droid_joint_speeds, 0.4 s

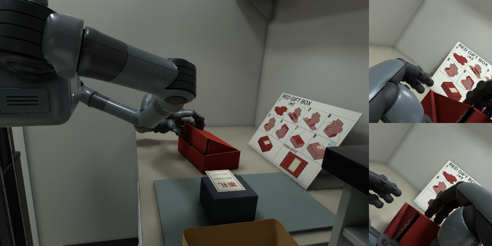R joints 80 7 -104 86 10 -80 119, 542 206 972, 48 7 -87, 87 10 48, 53, tips 16 8 124, 26 77 124, 6 78 124, -16 80 120. L joints -10 59 -25 111 88 17 36, 548 270 949, 57 -80 -20, -82 -55 -16, 83, tips 17 2 123, 28 -97 125, 6 -96 125, -17 -97 121. Torso joints 731. Base. Camera 209 -699 1275, 30 91 -27, 95 -30 5

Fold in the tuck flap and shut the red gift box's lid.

[0.00, 0.06, 0.09, 0.11, 0.13, 0.00, -0.09, 0.48, -0.003, -0.008, -0.001, 0.000, 0.000, 0.000, 0.000, 0.000, 0.000, 0.000, 0.000, 0.000, -0.04, 0.02, 0.06, 0.05, 0.07, -0.03, -0.05, 0.09, 0.000, 0.000, 0.000, 0.000, 0.000, 0.000, 0.000, 0.000, 0.000, 0.000, 0.000, 0.000, 0.000, 0.000, 0.000, 0.000]
